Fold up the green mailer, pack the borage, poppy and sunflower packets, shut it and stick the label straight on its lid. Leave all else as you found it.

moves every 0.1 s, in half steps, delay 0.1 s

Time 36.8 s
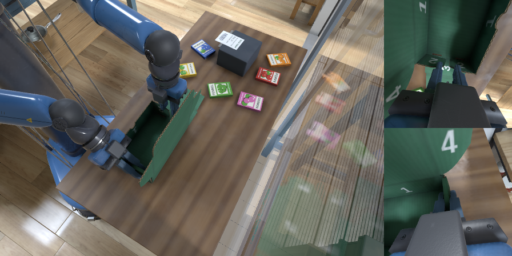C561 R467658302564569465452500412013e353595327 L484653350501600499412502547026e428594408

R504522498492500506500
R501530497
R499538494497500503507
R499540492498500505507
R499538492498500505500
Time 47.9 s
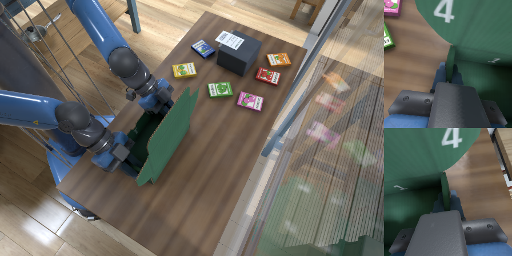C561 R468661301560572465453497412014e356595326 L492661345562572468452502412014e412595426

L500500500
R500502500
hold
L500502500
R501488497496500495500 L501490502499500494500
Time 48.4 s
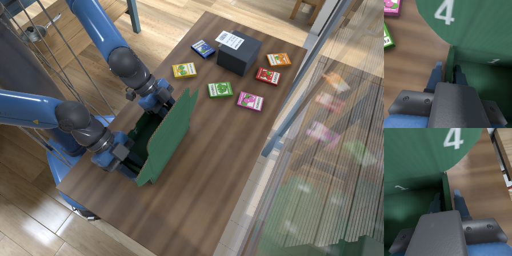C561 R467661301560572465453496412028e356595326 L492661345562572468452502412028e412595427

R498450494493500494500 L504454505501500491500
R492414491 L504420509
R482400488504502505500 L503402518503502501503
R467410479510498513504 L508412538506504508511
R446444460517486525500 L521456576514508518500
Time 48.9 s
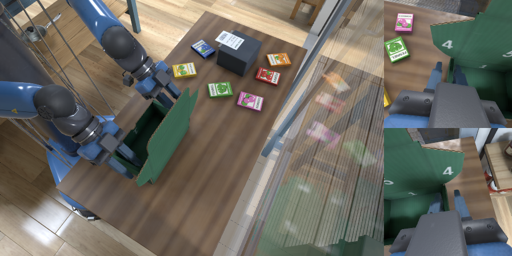C561 R464642299559572465453496412028e351595327 L493643348563571468451504413028e409595431

R443474448522472530509 L530496607520512526520
R475484456516452517500 L530510611520512526500
R508486464509438505505 L529512607520512526510
R525488467504430498500 L531512613521512528500
R533488471504424494505 L534512620521514528509
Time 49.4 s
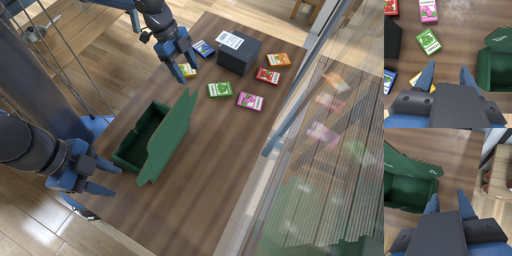C561 R458635288554584498492503400041e356595331 L500642377540588476440506420056e404595427

R534488472503422492500 L533512623523514529500
R530486474501424491500 L531510624524514531508
R519490483499452494500 L532510626523514529500
R507496495501484497500 L532514626523512529505
R499500503500498500500 L524538607520510526500
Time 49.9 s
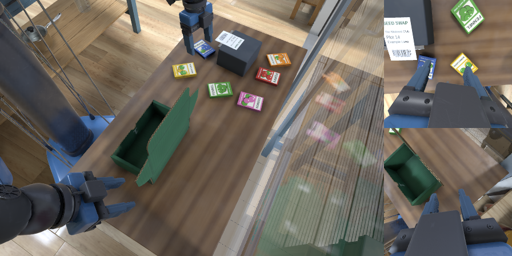C561 R465632282551580531549503413046e375595316 L509644410512599490428502431078e420596420

L518560582517508519500
L509548546511504511500
L504518515
hold
hold
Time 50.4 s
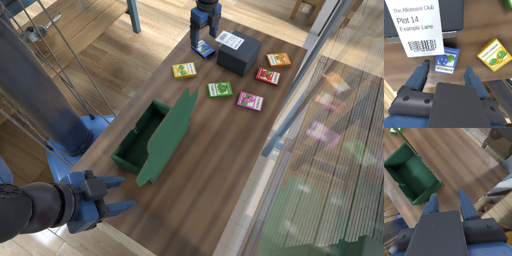C561 R465632282551580531549503413046e375595316 L512654425500600499425499434078e432594421

hold
hold
L499502503
R499498503 L497500503
hold
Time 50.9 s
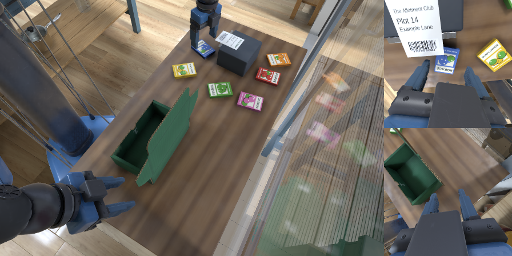C561 R465632282551580531549503413046e375595316 L512654425500600500425500434078e432594421

hold
L500500500
hold
L501514502
L500542504500502500500
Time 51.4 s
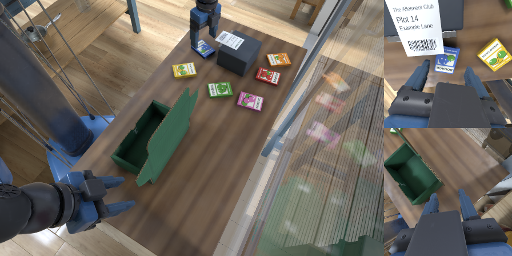C561 R464632282551580531549503413046e375595316 L512654425500600500425500434078e432594421

L500556504500504500500
L501550502
L501532502
L500514500
hold
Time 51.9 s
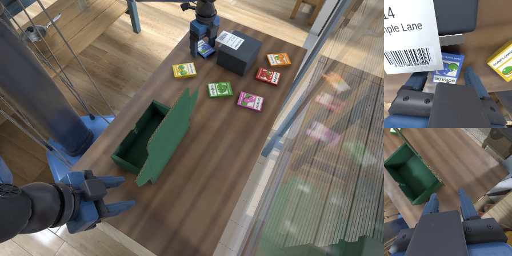C561 R465632282551580531549503413046e375595316 L512665426499600500423499436078e433594422

hold
L498498501500500500475
hold
L500500500
hold
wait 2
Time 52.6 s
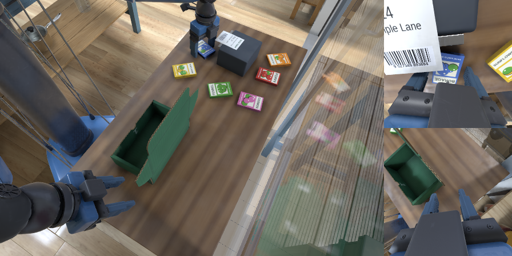C561 R465632282551580531549503413046e375595316 L512666425500600500423500436068e433594421

hold
hold
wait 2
L480456489
L458416472
R498500501 L450424439499494498500
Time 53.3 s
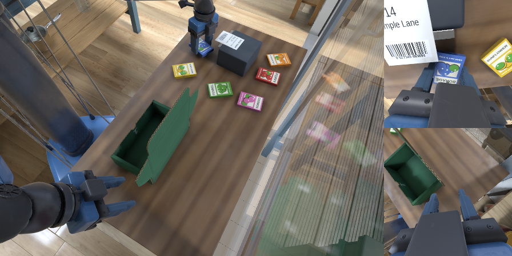C561 R465632282551580531549503413046e375595316 L509659424500600500424500436055e431595421

L452448408500488500500
L461468388501482502500
L470480380498478501500
L475486376498476501500
L475486376498476501500
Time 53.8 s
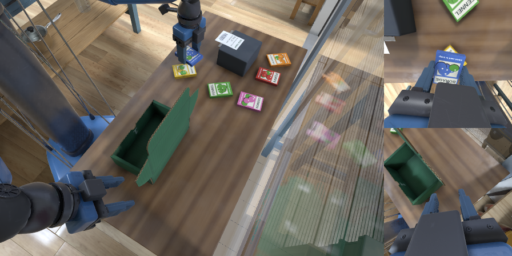C561 R464632282551580531549503413046e375595316 L498648397500600500434500425055e421596419

L473484377498476501500
L471484376498478501500
L466484375498482501500
L461488378498486501500
L456494382498492501500
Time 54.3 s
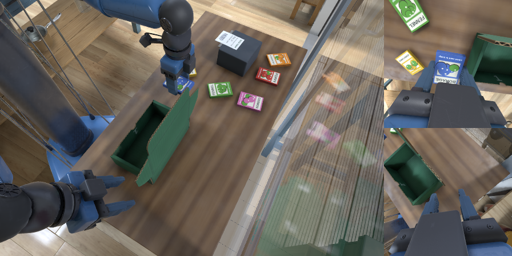C561 R464632282551580531549503413046e375595316 L490644363500600500450500413055e427595413

L450498384
L448500383
L447504386
L456528408
L470556435
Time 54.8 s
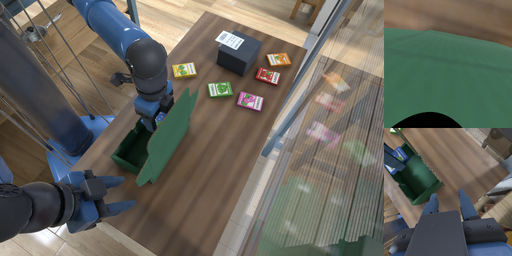C561 R465632282551580531549503413046e375595316 L478644335500600500452500412055e431592399

L485574465
L495576489
L499562498
L498542501498500501513
L498520501
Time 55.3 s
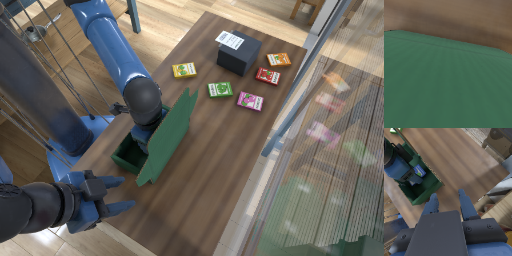C561 R465632282551580531549503413046e375595316 L474662326500600500452500412055e433590393

hold
hold
L500500500
hold
hold
L500446500
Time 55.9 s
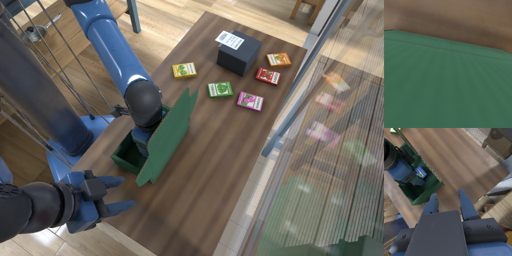C561 R465632282551580531549503413046e375595316 L474665326500600499452499412068e433590393

L502396506499500498500
L514398533496500491500
L528428564492500482500
L541460591487498475500
L549484610483498470500
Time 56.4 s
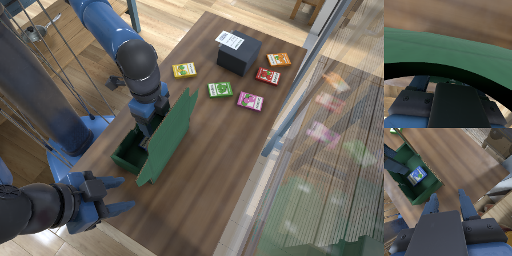C561 R464632282551580532549503413046e375595316 L478644335509599494452499412068e429593401

L552494617484500468500
L555494613484500468500
L569486595489498474500
L586482574493496483500
L603488558
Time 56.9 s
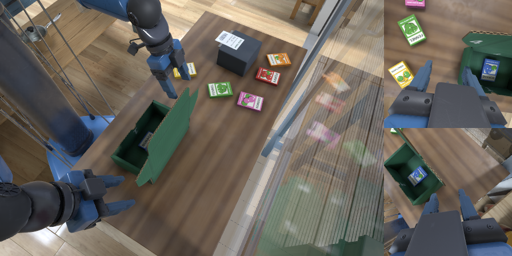C561 R464632283551580531549503413046e375595316 L492641361533593481452499412068e413596423

L615496551501496497500
L620498547502494499500
L620500547
L617500550501496497500
L616498548501494497500
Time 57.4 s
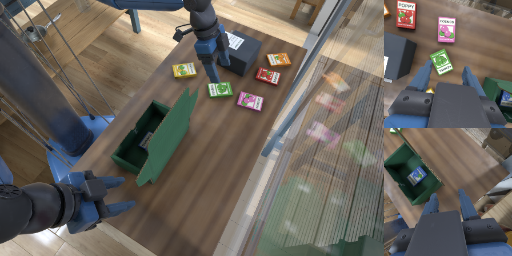C561 R465632282551580531549503413046e375595316 L526640376536591481456499410068e428595416

L616498548500494500500
L618498547500496500500
L618502547502496499500
L612510543502496499500
L581544533500496500500
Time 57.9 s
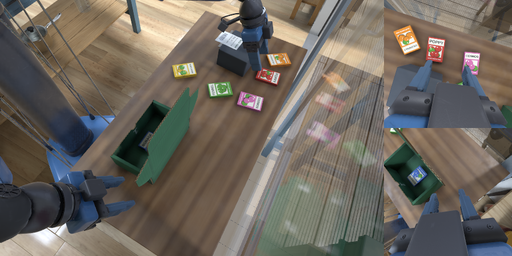C561 R465632282551580531549503413046e375595316 L558641389537591483459499409068e455587413

L548576521
L520558511
L505518502
hold
L497500499
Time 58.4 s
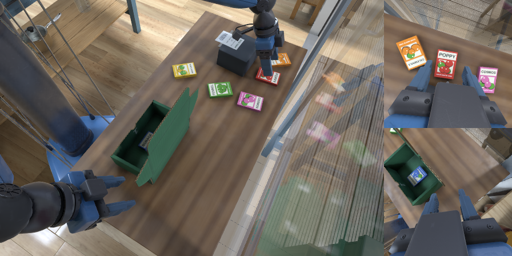C561 R465632282551580531549503413046e375595316 L568652393537591483461499408068e469578413

hold
hold
L503530503
L506556504500502500500
L505554502
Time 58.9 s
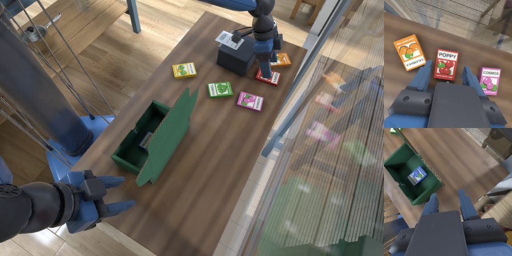C561 R464632282551580531549503413046e375595316 L568657393537592483460499408068e471577413

L503538501
L500520500
hold
hold
L498498501500502500485
